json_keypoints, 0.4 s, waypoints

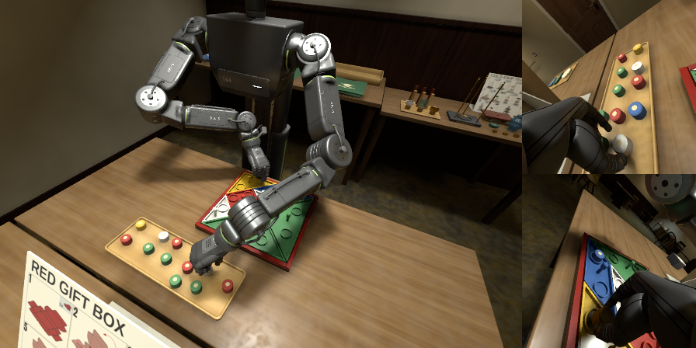R 230 138 52, 0 0 -100, 50 87 0, 13, tips 13 21 105, 13 54 106, 6 38 52, -9 36 47, -18 34 43. L 597 168 47, 0 0 -100, -61 79 0, 22, tips 13 -16 104, 12 -63 105, 5 -37 62, -9 -34 55, -18 -33 50. Base. Camera 834 388 594, -72 -30 -63, -43 90 7
{"right": {"points": [230.8, 138.3, 172.1, 222.1, 123.7, 52.1, 238.6, 152.2, 52.0], "thumb": [12.5, 20.8, 104.6], "index": [12.5, 54.5, 105.6], "middle": [5.7, 38.1, 52.3], "ring": [-8.8, 35.6, 46.9], "little": [-18.2, 34.5, 43.2]}, "left": {"points": [597.6, 168.0, 166.7, 584.3, 184.2, 46.7, 609.7, 150.9, 46.7], "thumb": [12.9, -15.6, 104.1], "index": [12.1, -63.4, 105.3], "middle": [5.4, -36.7, 61.8], "ring": [-8.5, -33.8, 55.4], "little": [-18.1, -33.0, 49.8]}, "base": [0.0, 0.0, 0.000]}

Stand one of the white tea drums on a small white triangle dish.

{"right": {"points": [231.2, 138.1, 171.2, 225.5, 129.1, 51.3, 235.5, 146.4, 51.2], "thumb": [13.6, 33.9, 101.5], "index": [14.9, 42.4, 102.6], "middle": [5.7, 37.1, 53.1], "ring": [-8.0, 34.9, 47.1], "little": [-17.5, 33.6, 43.4]}, "left": {"points": [597.9, 167.7, 166.5, 585.3, 184.3, 46.5, 610.8, 150.9, 46.5], "thumb": [12.0, -16.2, 104.2], "index": [12.1, -63.3, 105.2], "middle": [5.4, -36.9, 62.4], "ring": [-8.6, -33.9, 55.9], "little": [-17.5, -33.4, 48.8]}, "base": [0.0, 0.4, 0.000]}
